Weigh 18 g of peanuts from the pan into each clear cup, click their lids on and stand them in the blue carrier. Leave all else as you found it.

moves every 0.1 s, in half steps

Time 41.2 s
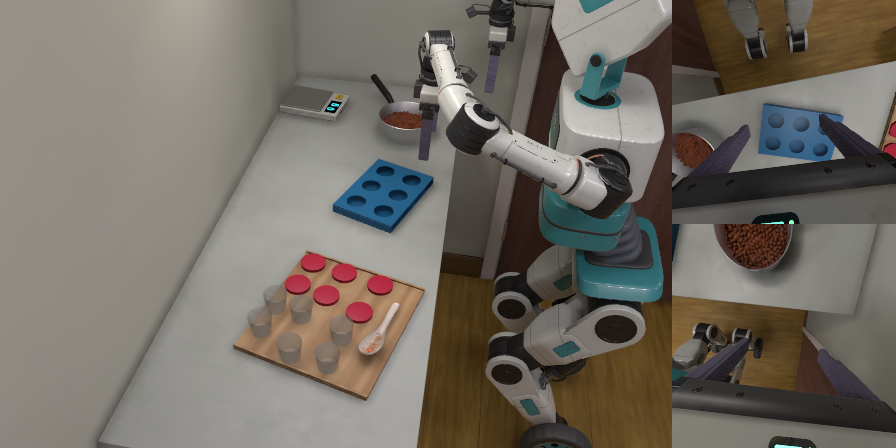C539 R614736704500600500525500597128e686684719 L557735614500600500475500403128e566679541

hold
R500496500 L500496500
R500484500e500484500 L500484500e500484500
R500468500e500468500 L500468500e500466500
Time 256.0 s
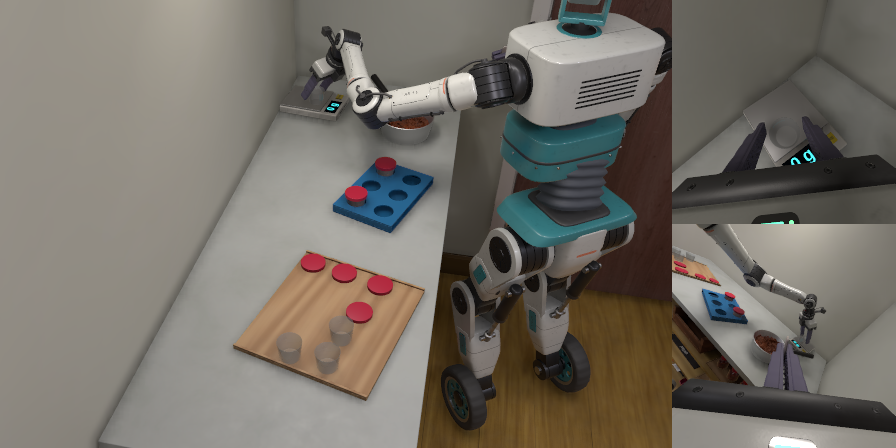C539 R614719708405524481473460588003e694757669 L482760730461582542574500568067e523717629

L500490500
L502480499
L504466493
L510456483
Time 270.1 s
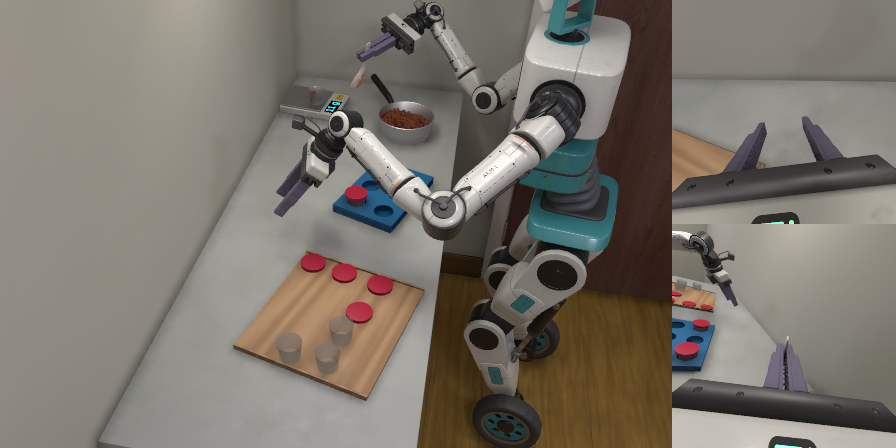C539 R519716698420524445440475576003e614744690 L465750572442582501502500600067e553716518

R611508445508480506500e570546496
R610508447509480508500e588544516
R610508447507482508500e603538526
R611508445506482507500e601532518
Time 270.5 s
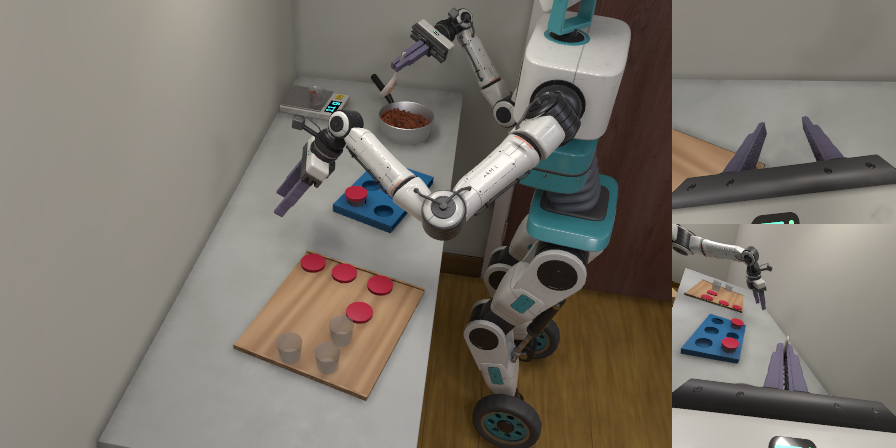C539 R543717686426524437433467567003e632754691 L465750572442582501502500600067e553716518

R610508447506480505500e595522512
R591510455499482498500e579512514
R565510464490486488500e553504510
R526512482480492475500e514498513
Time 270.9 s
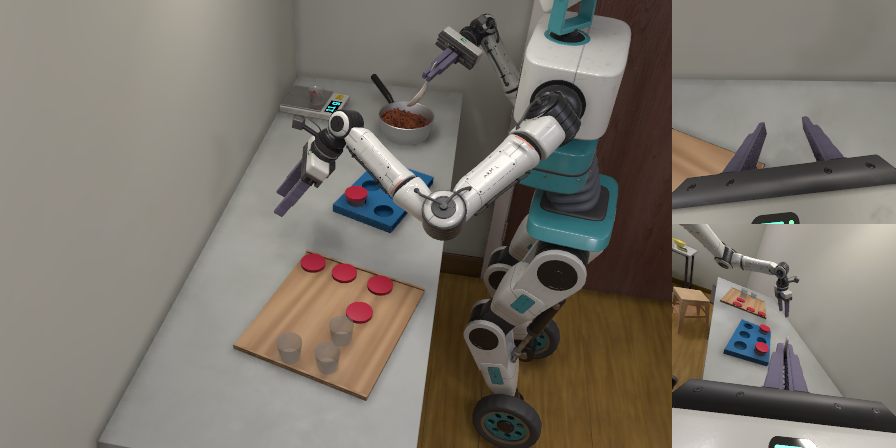C539 R563720676434525429426468559003e649757693 L465749572442582501502500600067e553716518

R491516496473496466500e496490528
R478524502473498466500e502488535
R478534504480500473500e506492519
R488548503489502484500e513504494
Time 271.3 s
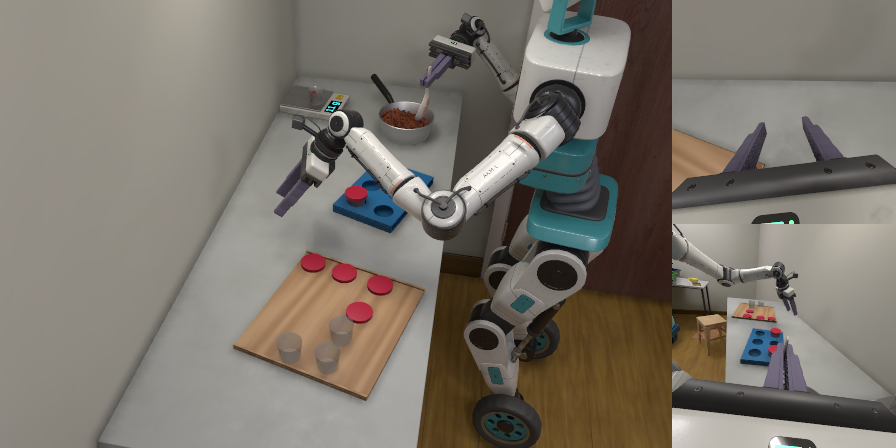C539 R560725676441526423420498560003e649755698 L465749572442582501502500600067e553716518

R494560502496502495500
R497558503
R499546502501500502500
R500530500509500510500
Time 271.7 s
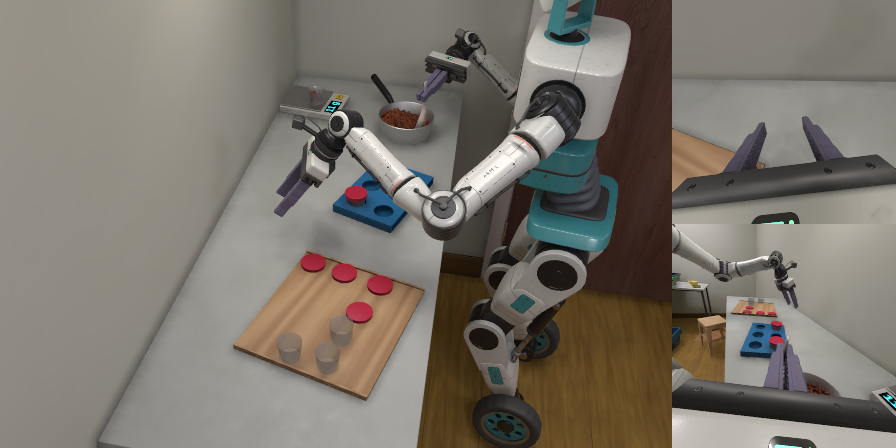C539 R559737676441526423421500561003e654757694 L465749572442582501502500600067e553716518

R502516499515500516500
R503510497519500522500
R505510496520500527500
R503512497521500529500e520508469
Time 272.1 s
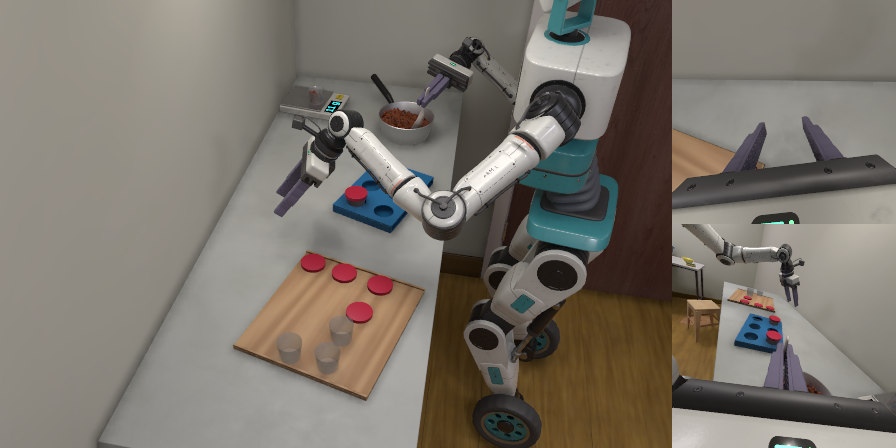C539 R560740675437526427422479559003e658759690 L465749572442582501502500600067e553716518

R502514499521500529500
R497514503517500524500
R488512508514500519500
R481510514512500513500
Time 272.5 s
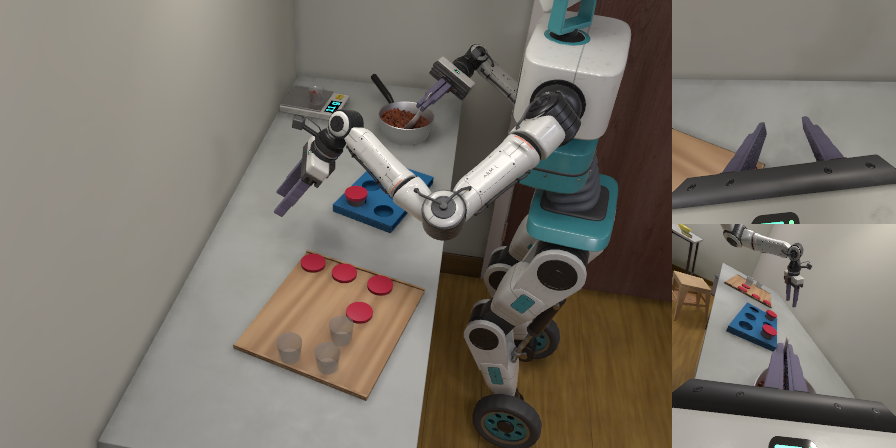C539 R559743676433523430428457555003e661760686 L465749572442582501502500600067e553716518

R476506517509500510500
R475504520507500508500
R478506519507500510500
R492506507510500514500
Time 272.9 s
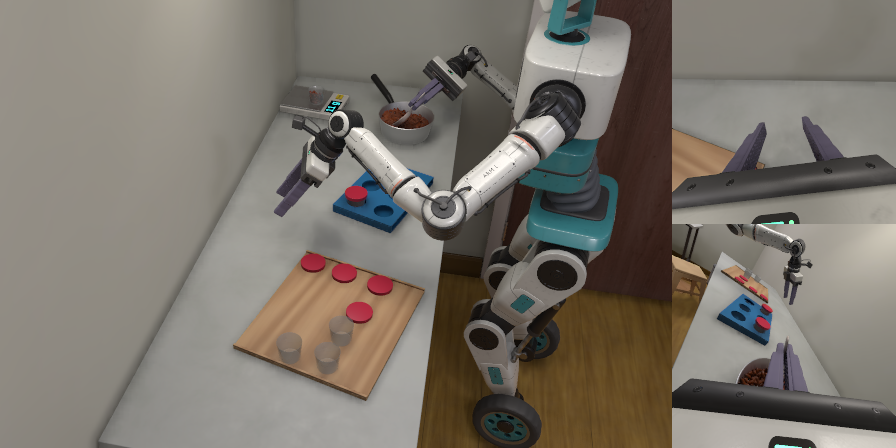C539 R554744680431522431432449552003e658759688 L465749572442582501502500600067e553716518

R505502496513502517500
R508480493510502514500
R507460494506500507500e494500500
R507454496504500505500
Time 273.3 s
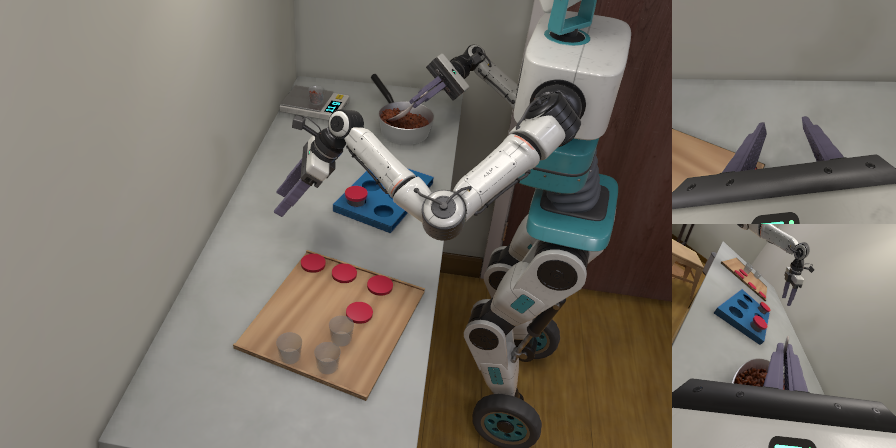C539 R555740679429521433437439548003e659759686 L465749572442582501502500600067e553716518

R512460492507500510500
R521484488514498521500
R530512483524498533500
R534530480531500541500
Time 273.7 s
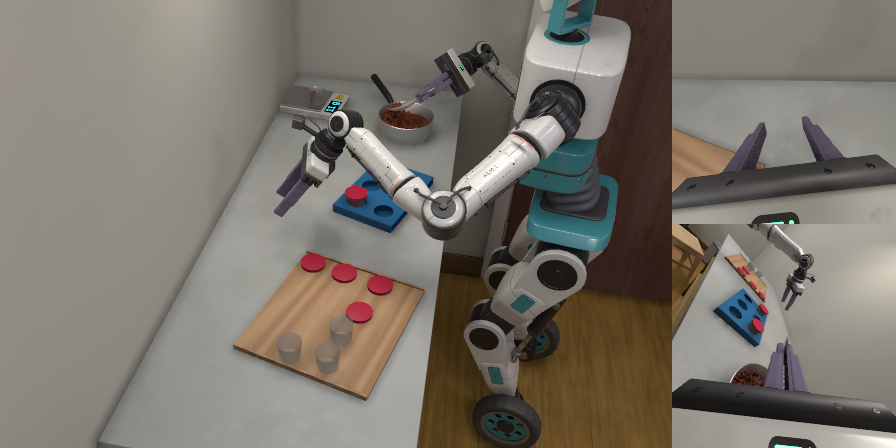C539 R559736677427518434445428542003e664760682 L465749572442582501502500600067e553716518

R532538480534500544500
R527540486534500544500e543498433
R522540489531500541500e529496442
R515534494527498534500
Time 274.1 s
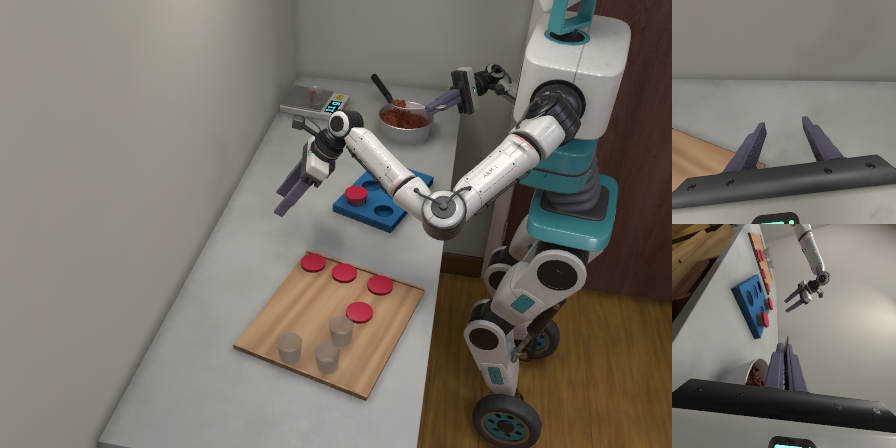C539 R566745673421507439476405519003e674760668 L465749572442582501502500600067e553716518

R508526498522498525500
R504518499515500516500
R502510499507500510500
R500504500504500505500
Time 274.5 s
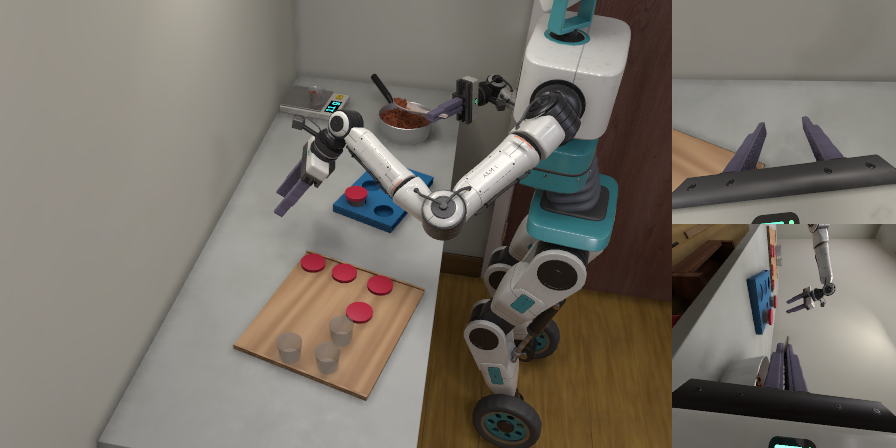C539 R567749673421503439490401508003e676759665 L465749572442582501502500600067e553716518

hold
R500500500
hold
hold
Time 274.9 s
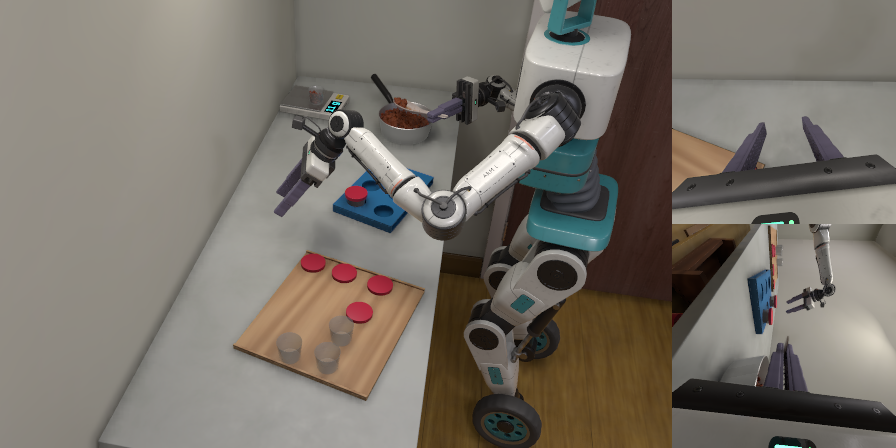C539 R567749673421503439491401507003e676759665 L465749572442582501502500600067e553716518

hold
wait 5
R502496499499500498500
R502492499496500493500
R504488499494498485500
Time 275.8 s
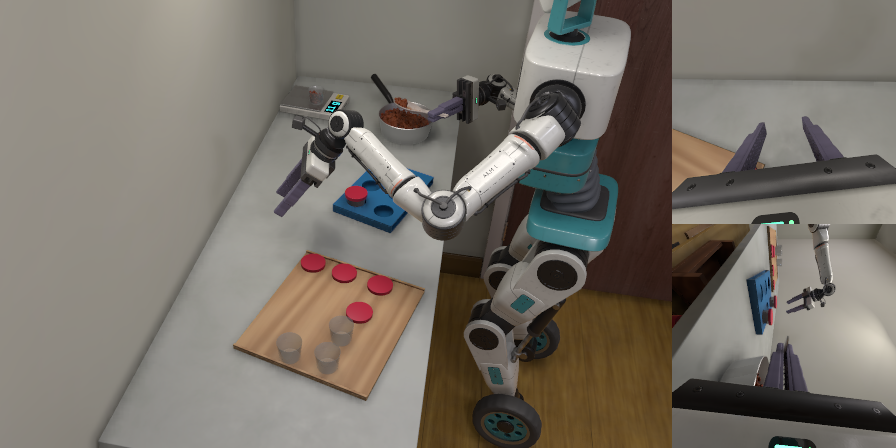C539 R567749673421504439488401508003e676759665 L465749572442582501502500600067e553716518

R506480500489498478500
R506472500485498469500
R503468503482496461500e484502553
R499466504479494456500e468502568
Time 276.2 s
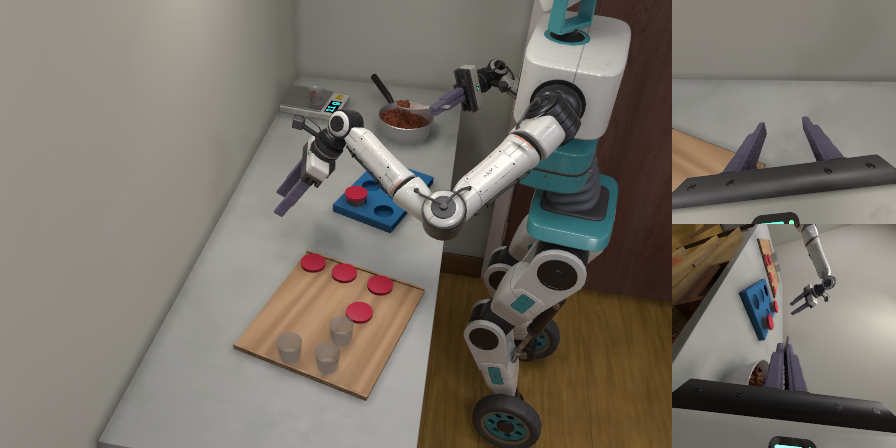C539 R568744673424514437469406516003e675759674 L465749572442582501502500600067e553716518

R496466507478496452500e459498581
R490466509478496452500e448492586
R484468511476496453500e439486584
R481472512476496455500e437480577
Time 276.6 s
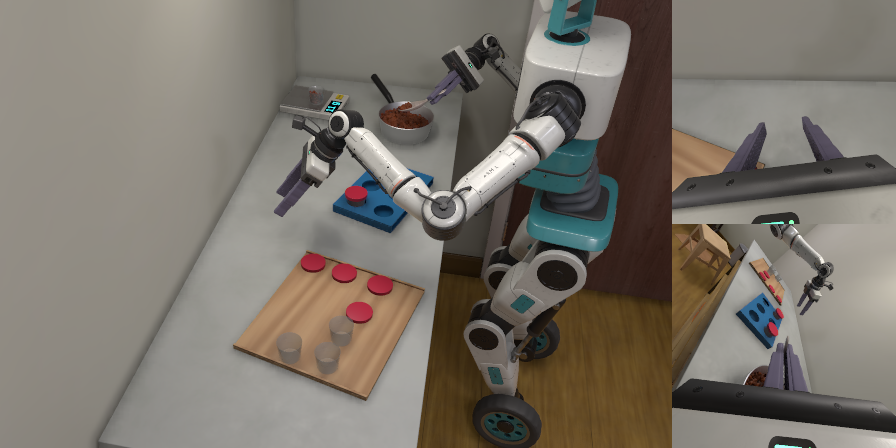C539 R567737675434529431438427528003e664758692 L465749572442582501502500600067e553716518

R481478514479496458500e438476566
R482484511484498465500e448476549
R484488509488498474500
R487492506493498483500
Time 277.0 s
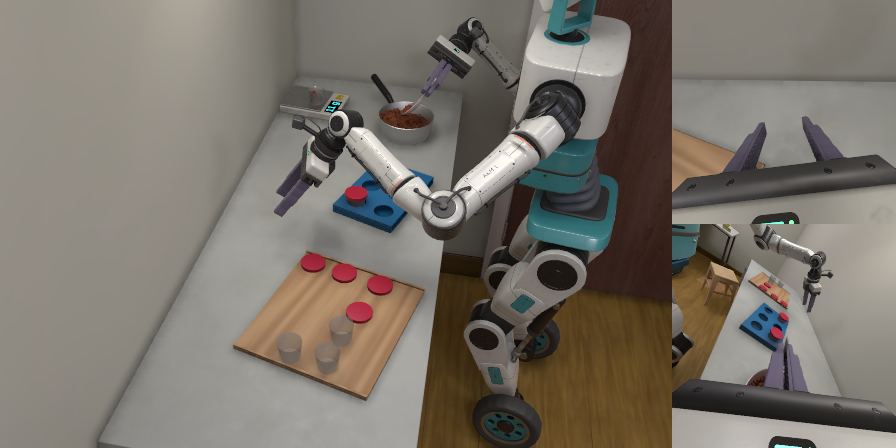C539 R562732677447537424418454535003e652753704 L465749572442582501502500600067e553716518

R493498504495500489500
R501500502498502499500
R506502498503502510500
R509506495508504519500
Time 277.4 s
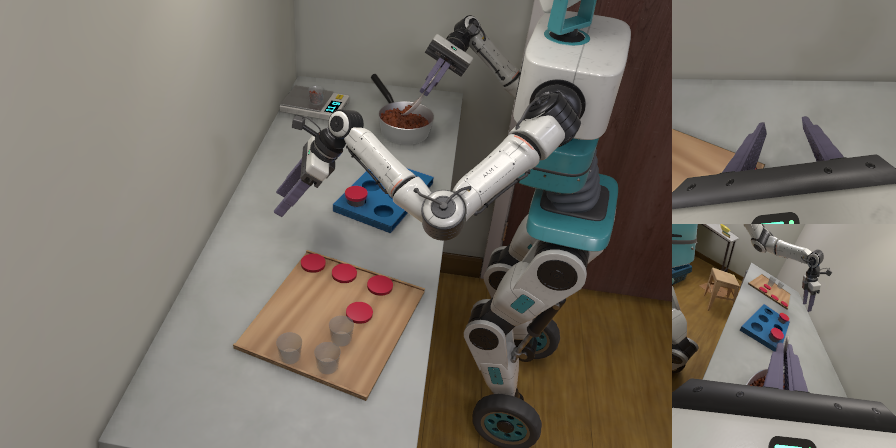C539 R562732678447537424418456536003e652753704 L465749572442582501502500600067e553716518

R513510494510504528500
R516516491515506537500
R518524491517508545500e562528419
R516528491518508549500e562524405
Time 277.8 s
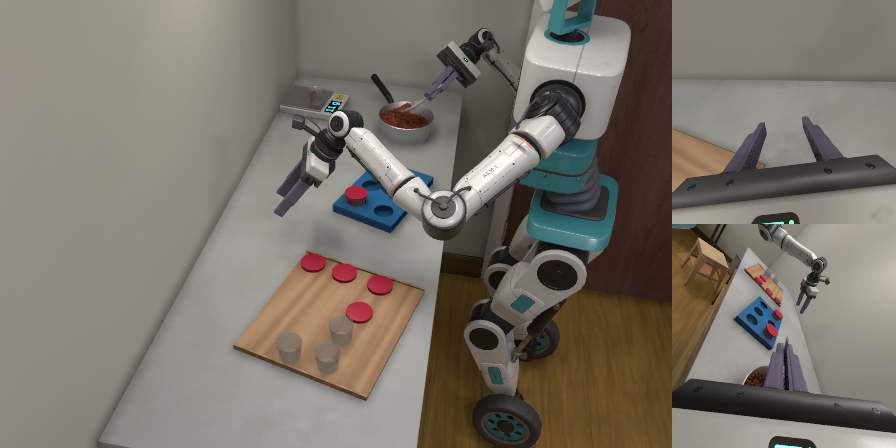C539 R565735676434528430435432534003e664758692 L465750572442582501502500600067e553716518

R510530493518508547500
R505528494516508539500
R501522496513506532500
R499516498511504522500
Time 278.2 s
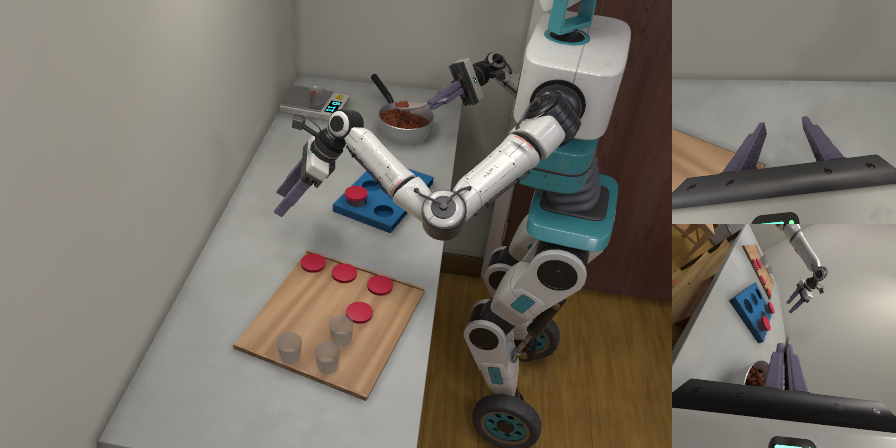C539 R567741675424514437461412528003e673760675 L465749572442582501502500600067e553716518

R499510498506502513500
hold
R500500500501500502500
R500500500
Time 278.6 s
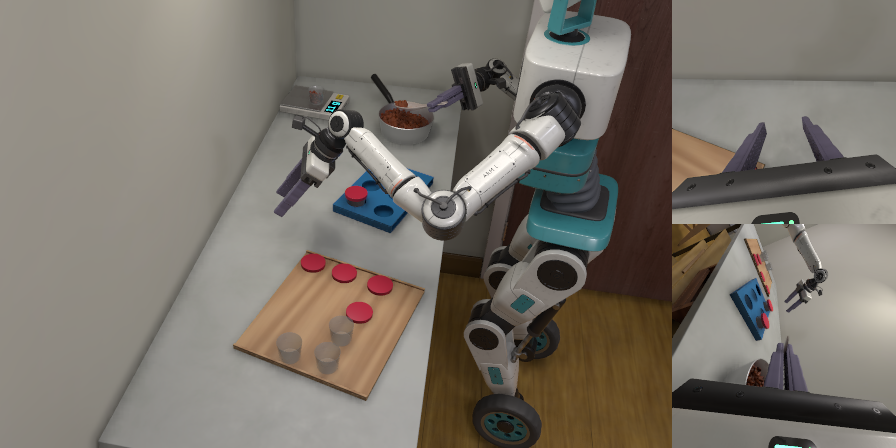C539 R567742675423511438466409526003e674760672 L465749572442582501502500600067e553716518

hold
hold
hold
hold
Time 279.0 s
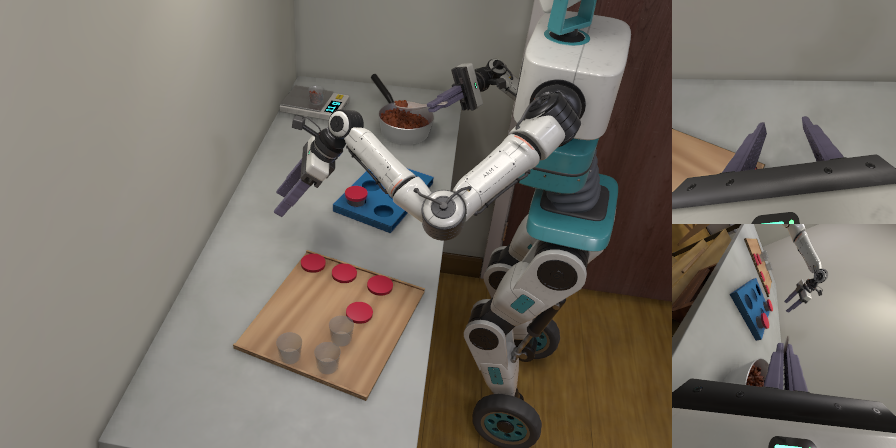C539 R567743675422511438467409526003e674760672 L465749572442582501502500600067e553716518

R500496500499498496500
R501492502497496490500
R501486504495496483500
R499480504493494475500
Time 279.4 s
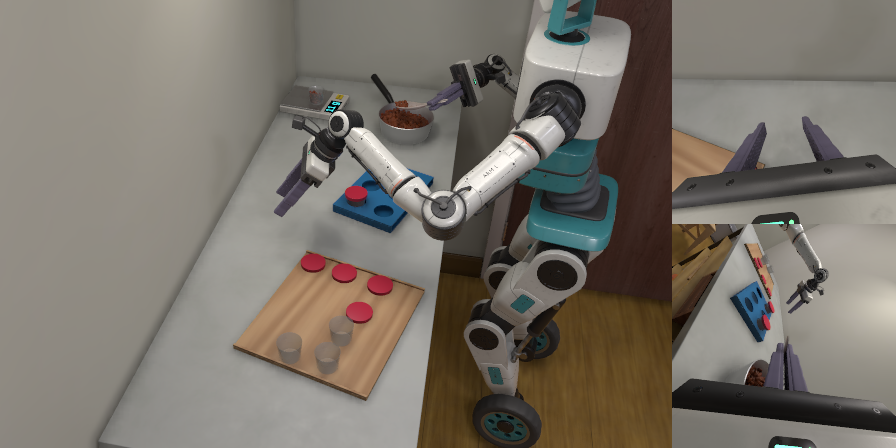C539 R567741675425515436459413527003e673760677 L465749572442582501502500600067e553716518

R495474506489490464500e460494576
R492472509487488456500e441486592
R489470512486486452500e429476600
R484472511483486451500
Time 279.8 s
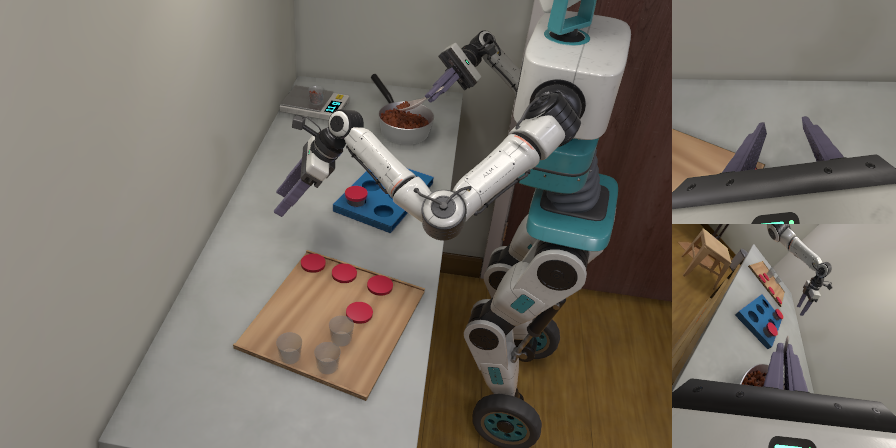C539 R565735677438531427432433529003e661757696 L465749572442582501502500600067e553716518

R479474512483488451500
R476478511486490452500e429450579
R478484511488492460500e450448571
R481490508491492469500e467454558
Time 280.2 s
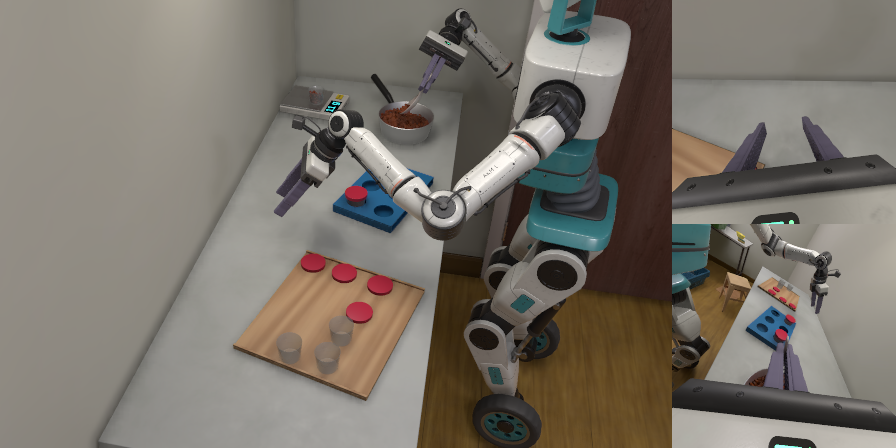C539 R561730679456541420412461528003e646746713 L465749572442582501502500600067e553716518

R487494506494496481500e480468537
R492498502497498490500e492480521
R498500501498500499500e504494507
R504502499502502508500
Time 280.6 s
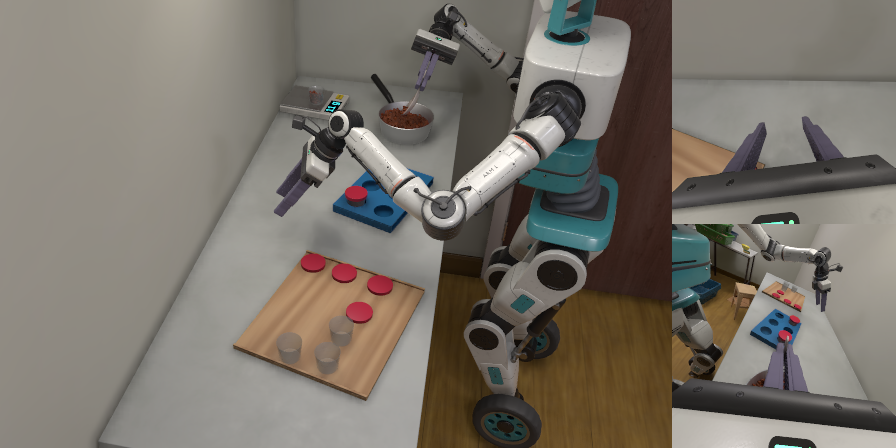C539 R559729680464542417407474526003e644741719 L465749572442582501502500600067e553716518

R512504497505506517500
R517508493508508527500
R522514489511508536500
R524518489513510544500
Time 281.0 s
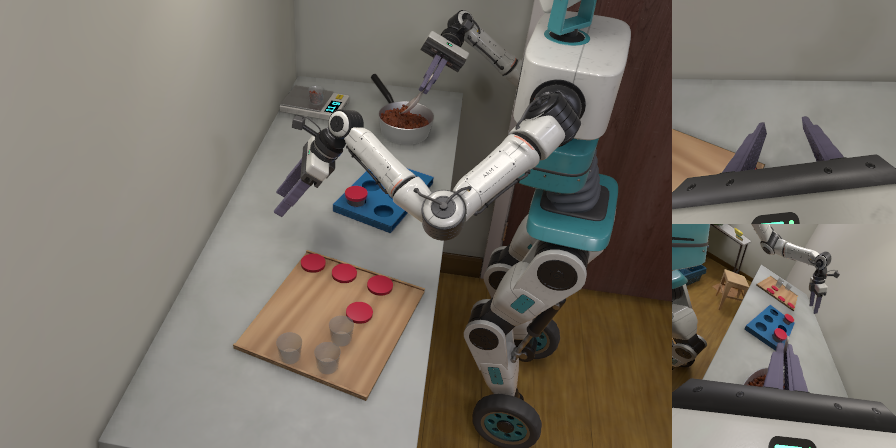C539 R561731679454540421414458529003e655747714 L465749572442582501502500600067e553716518

R522524489514512548500e584546423
R519528488515512550500
R513530488515512550500
R507530490514512548500
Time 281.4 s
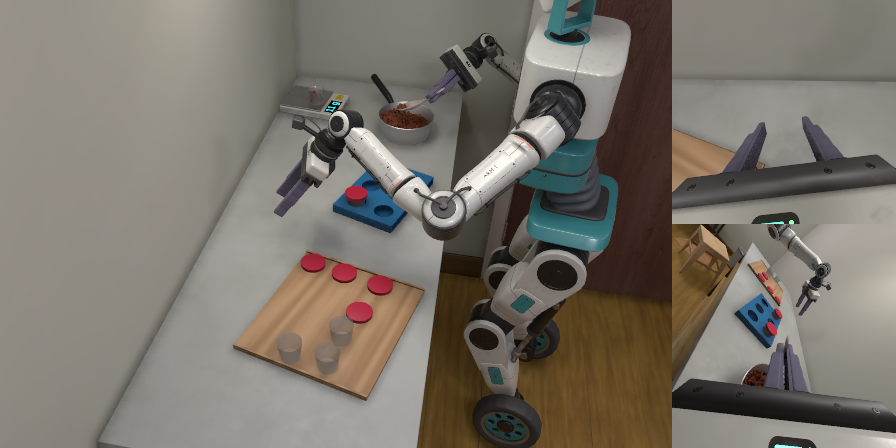C539 R566737676433525431442424529003e672755696 L465749572442582501502500600067e553716518

R504528493511510538500
R501524496511508530500
R499516498508506521500
R499510498504502513500
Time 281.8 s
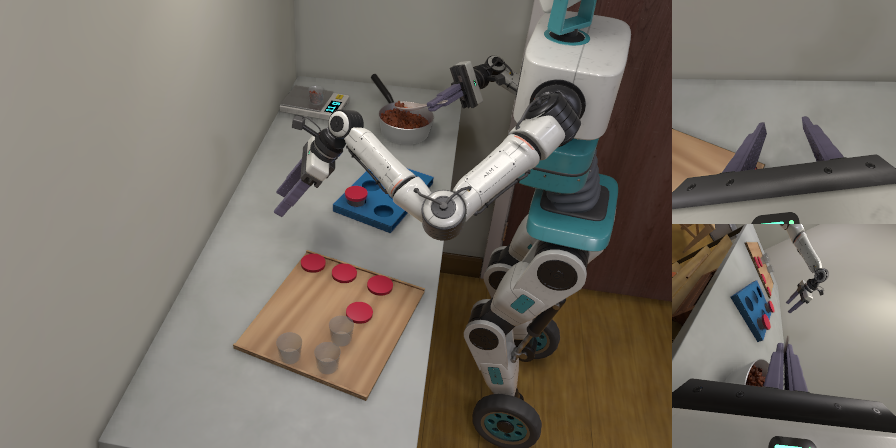C539 R567742675423512437464411526003e680758681 L465749572442582501502500600067e553716518

R499504498502500506500
hold
hold
hold
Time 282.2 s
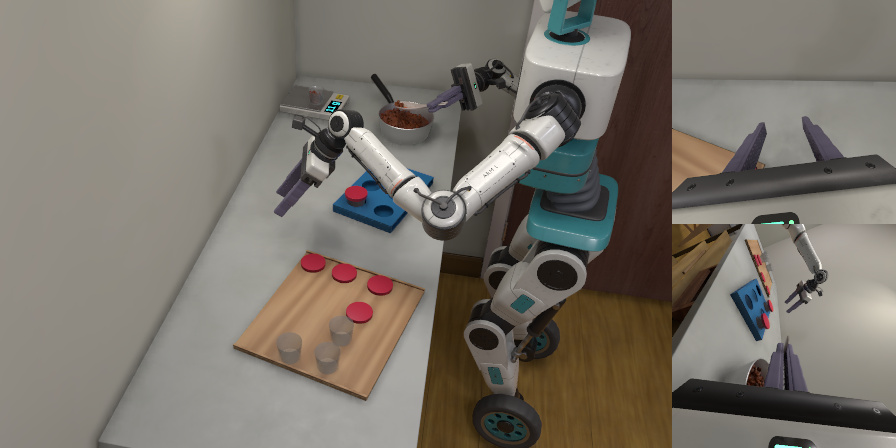C539 R567743675423511437466409526003e680758680 L465749572442582501502500600067e553716518

hold
R490498501500502500500
R478496504500506500500
R457492509500510500500e469510492
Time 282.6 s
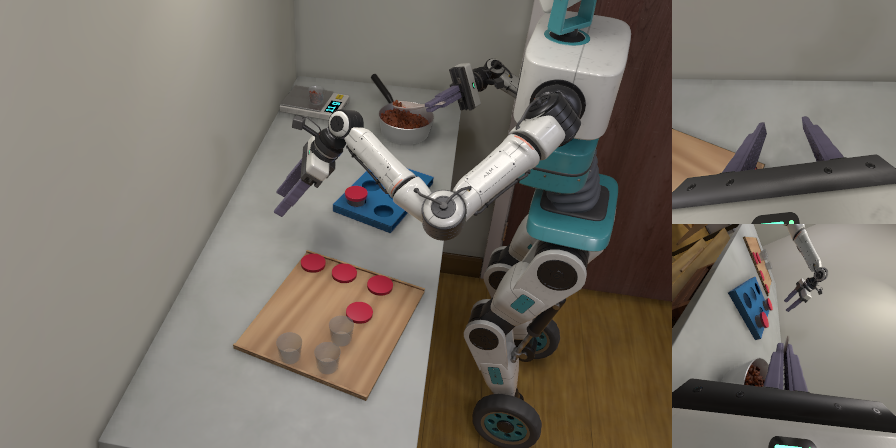C539 R564742675422511438467409526003e678758680 L465749572442582501502500600067e553716518

R437488512500516500500
R419486515500520500500
R406482519500524500500
R398484521500526500500
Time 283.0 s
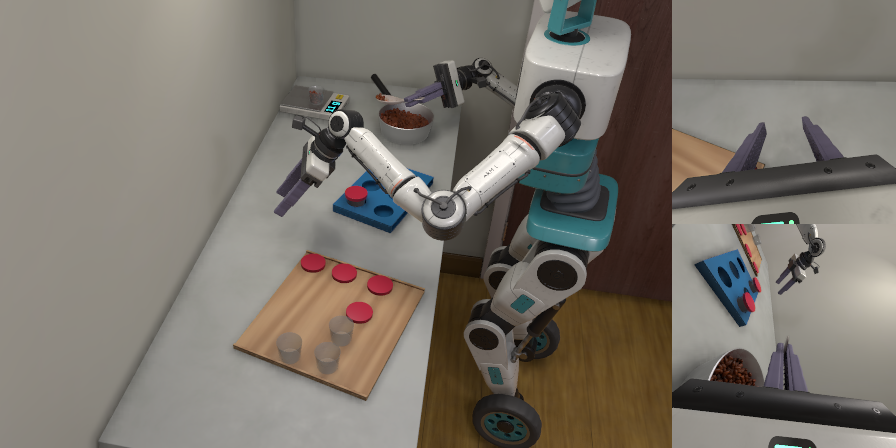C539 R547739678414511450470410531003e666760679 L465749572442582501502500600067e553716518

R397488524499528498500e422506481
R395492526499526498500e418502476
R395494526500526500500
R394498529500528500500
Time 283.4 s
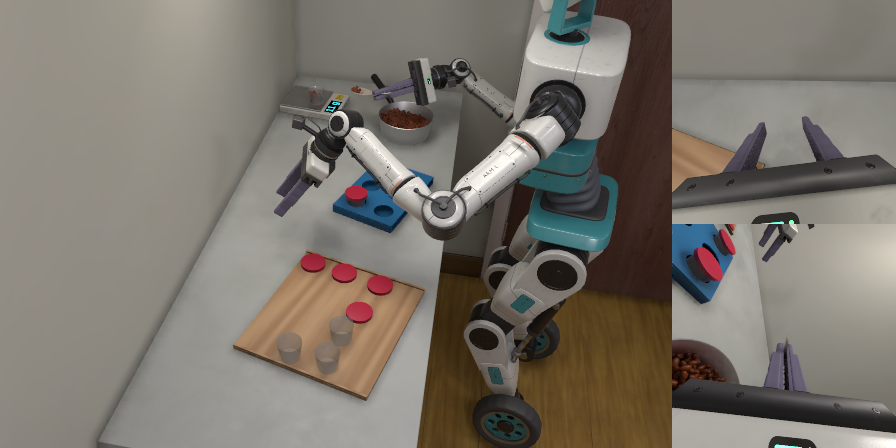C539 R524737683406511467477410536003e649761675 L465749572442582501502500600067e553716518

R394500529499528498500e425488486
R392502529499526498500e430482502
R393502533498526499500e429478508
R397502534496526499500e426474497
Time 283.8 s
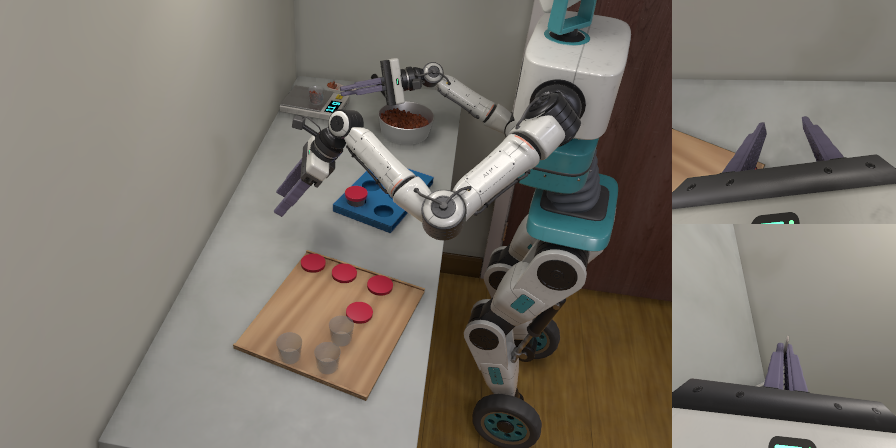C539 R500737690402511485483410541003e632757675 L465749572442582501502500600067e553716518

R408500535493524496500
R438492531479516492500
R467486528466508489500
R484486530459504489500e466478518
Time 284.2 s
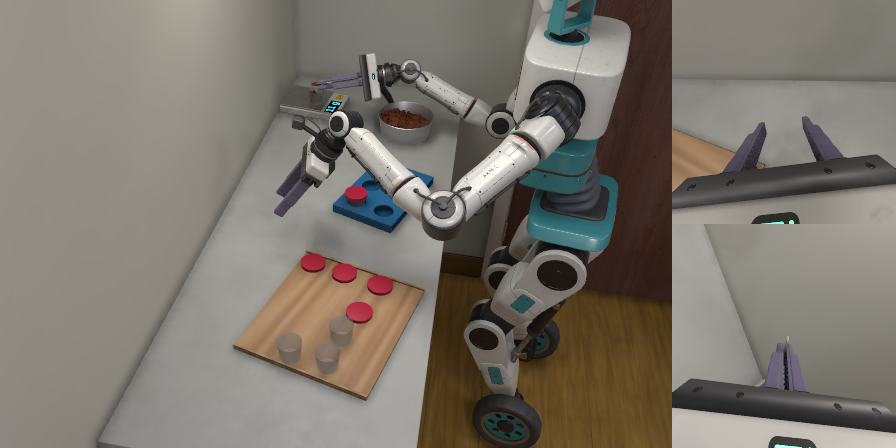C539 R486735696401515495485419556003e618750671 L465749572442582501502500600067e553716518

R490484530457502488500e472480533
R493480533459500489500
R492476531462500490500
R492476531464500490500
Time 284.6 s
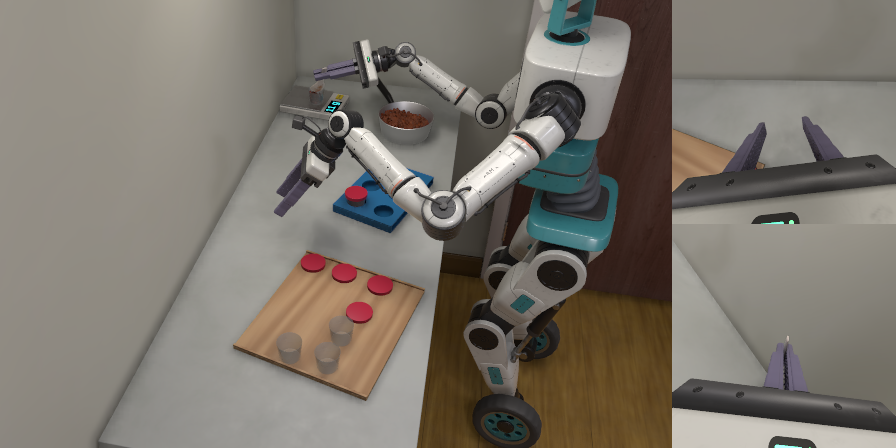C539 R484731703403521490479442579003e611745677 L465749572442582501502500600067e553716518

R492478529468500491500
R492478531468500491500
R492478531468500491500
R491480534471500492500
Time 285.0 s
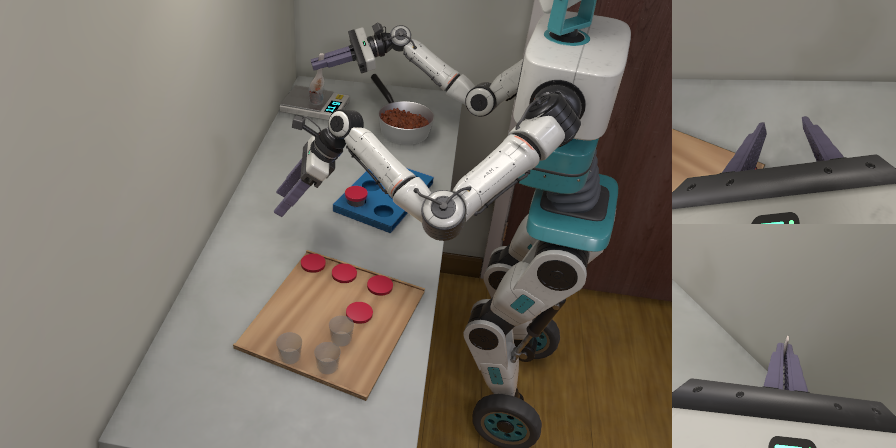C539 R482726710404525483475465590003e604738683 L465749572442582501502500600067e553716518

R491484534471500492500
R491486534471502492500
R491488534471502492500
R494490529475500493500
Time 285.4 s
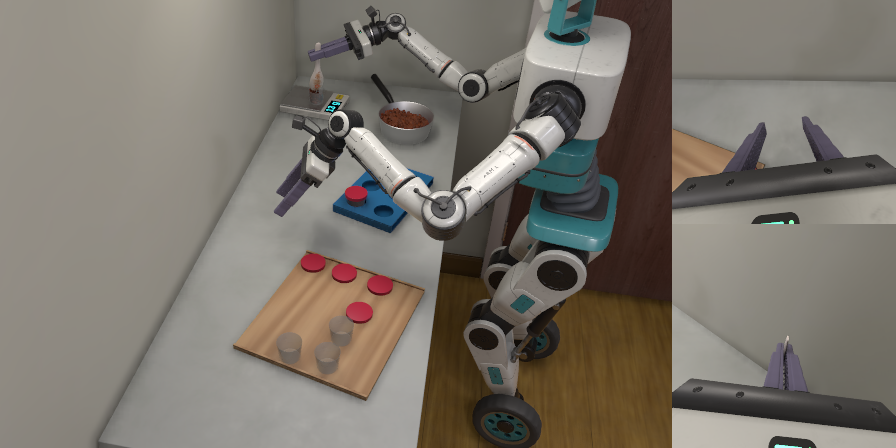C539 R480723717406526478474488596003e600731689 L465749572442582501502500600067e553716518

R495494524480500495500
R496496516486500496500
R496498509491500498500
R499500504
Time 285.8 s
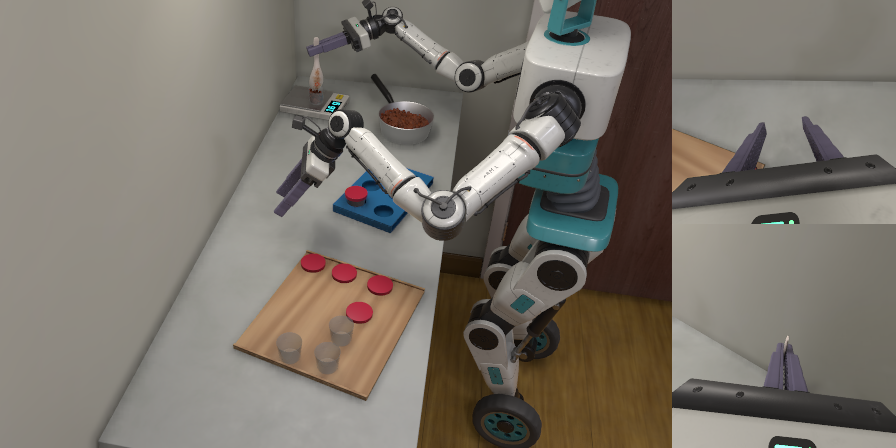C539 R479722721407526475474500597003e598726693 L465749572442582501502500600067e553716518

hold
hold
hold
R500490494504500501500
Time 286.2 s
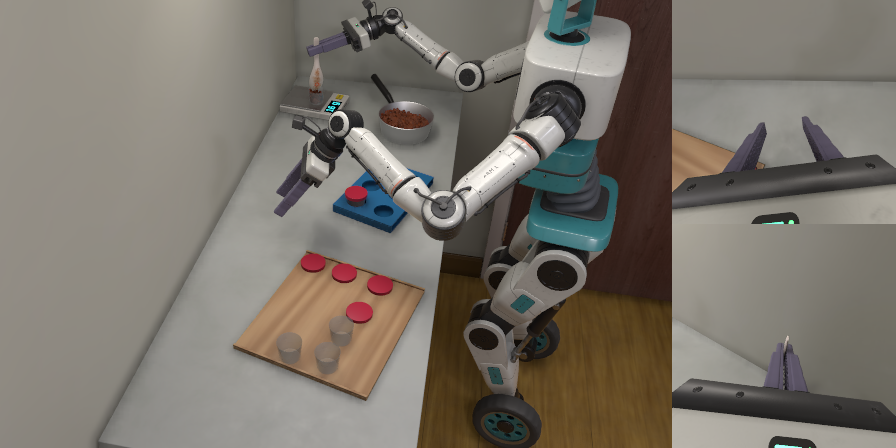C539 R479722721407526475474500597003e598727693 L465749572442582501502500600067e553716518

R504478486509500502500
R517466472516498504500
R536462458521494506500
R568476447519486507500
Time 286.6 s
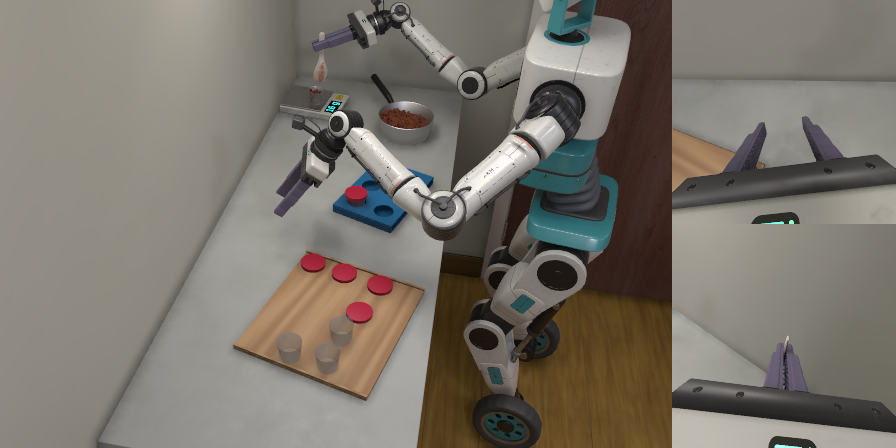C539 R485714714406526476472487595003e600731690 L465750572442582501502500600067e553716518

R597494438515476508500e543556477
R613504438510472507500e550558479
R617506439508472506500e554552484
R617508439508472506500e555546490
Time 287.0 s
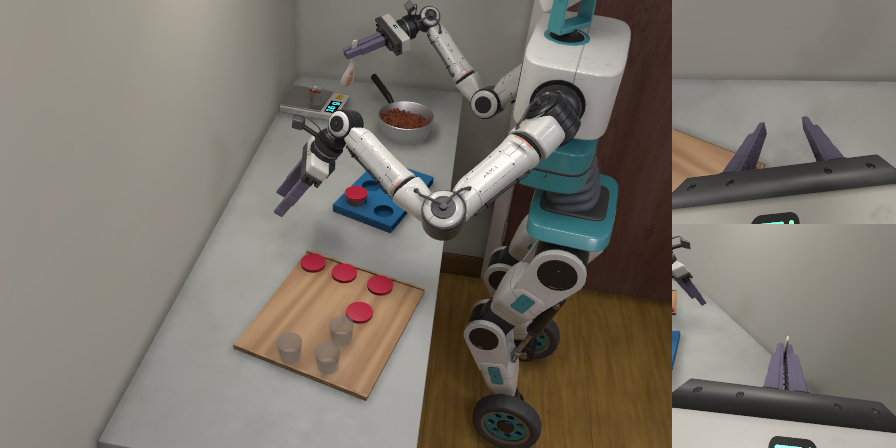C539 R510715701411523461456478587003e610743685 L465749572442582501502500600067e553716518

R617508439510470505500e556542492
R618510441510470505500e554538493
R617510445508472506500e560534497
R620508446509472508500e578534517
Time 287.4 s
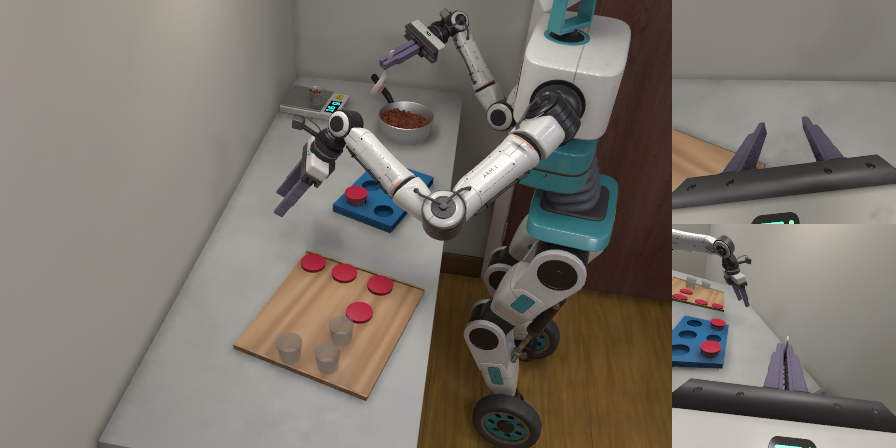C539 R535717689419523446441469575003e623752683 L465749572442582501502500600067e553716518

R620508446510470507500e596532537
R620510446510470505500e607524544
R611514453506472505500e599516533
R572526483499478498500e577504536
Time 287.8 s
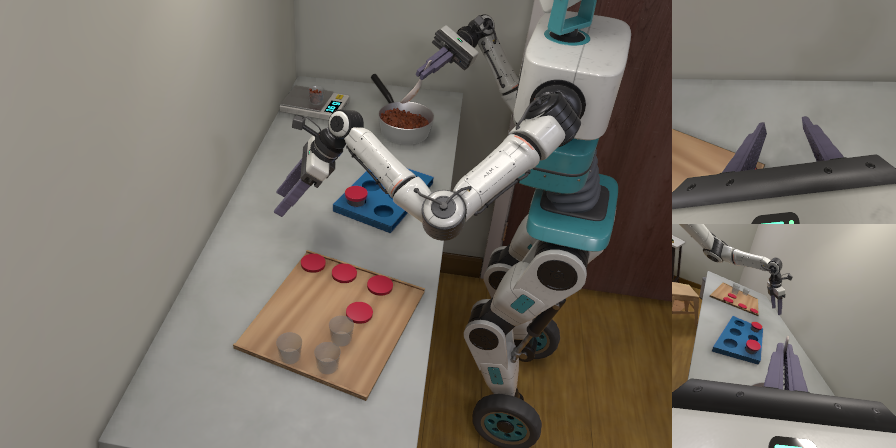C539 R560720678430524433430463560003e645758689 L465749572442582501502500600067e553716518

R527542515493484492500e546494537
R498558528493490492500
R486566523496498493500
R489564514
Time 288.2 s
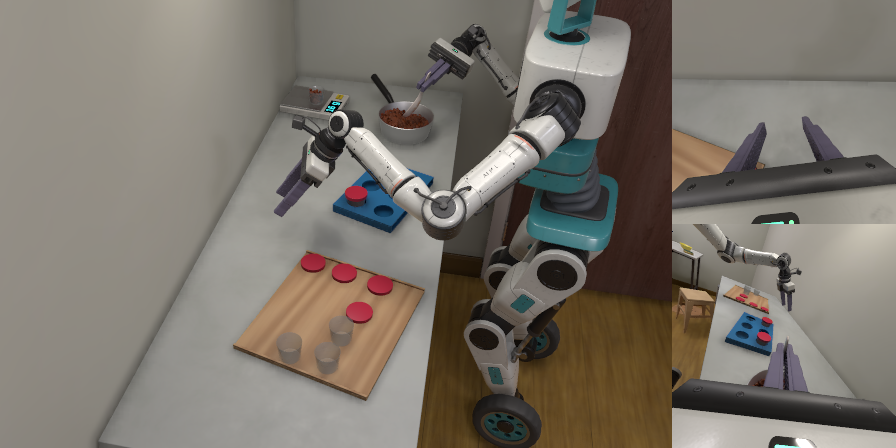C539 R559731683435524428424469557003e652757693 L465749572442582501502500600067e553716518

R495560506
R499548502502500501500
R499536502506500507500
R502530499513500517500e515508473
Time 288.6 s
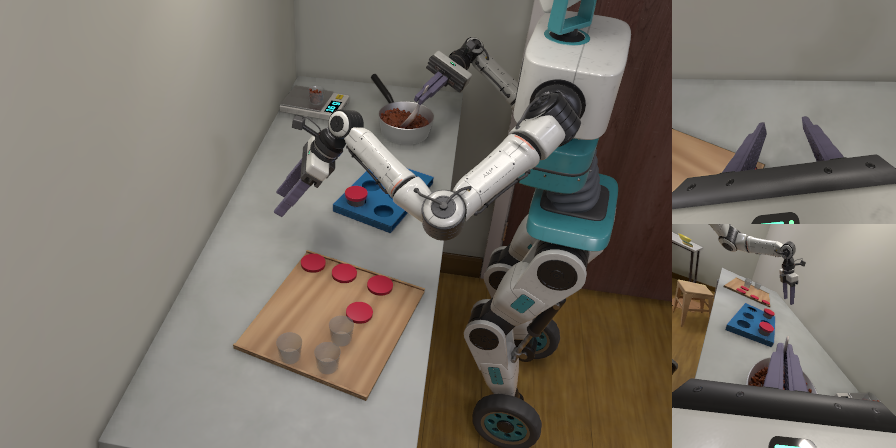C539 R559742683434524429426464556003e656758690 L465749572442582501502500600067e553716518

R507524494519500524500e521510465
R514508490519502524500e525508470
R516490489516500520500
R512466490510500512500
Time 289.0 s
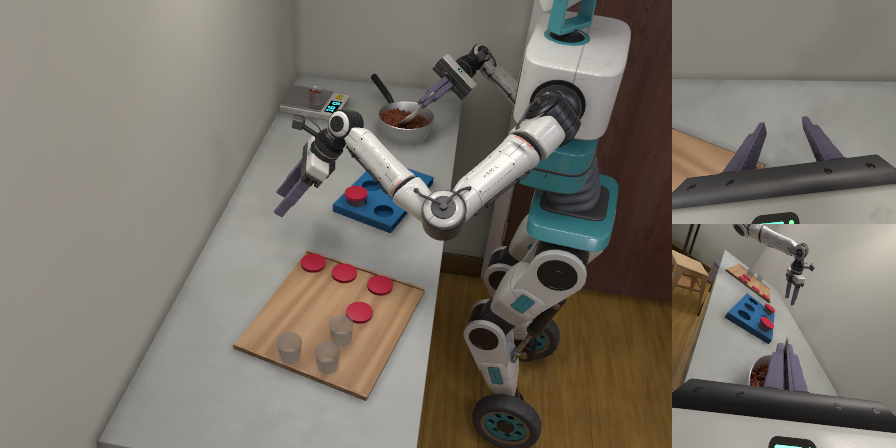C539 R562742681430522432433445551003e660760684 L465750572442582501502500600067e553716518

R507448494504500505500
R508454493505498509500
R510472491511498516500
R513498486518500526500
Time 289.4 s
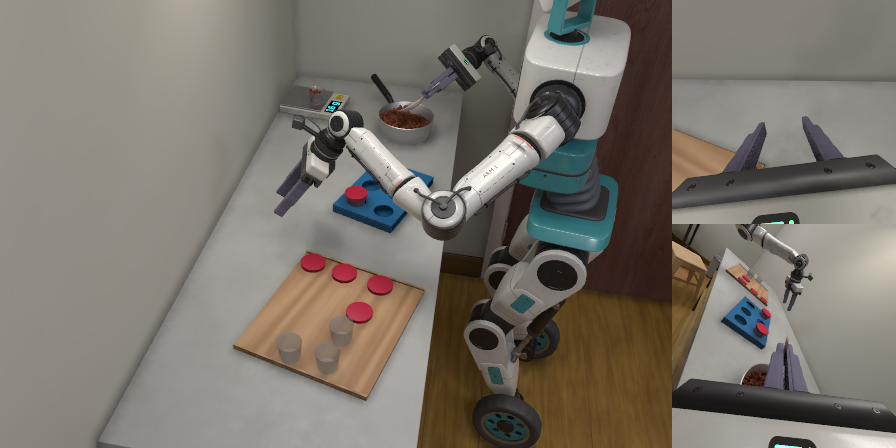C539 R563734680429521433437439548003e661760685 L465749572442582501502500600067e553716518

R513518482525500534500e531508443
R512526484524500533500e529506442
R507522490520500527500
R505516494516500518500
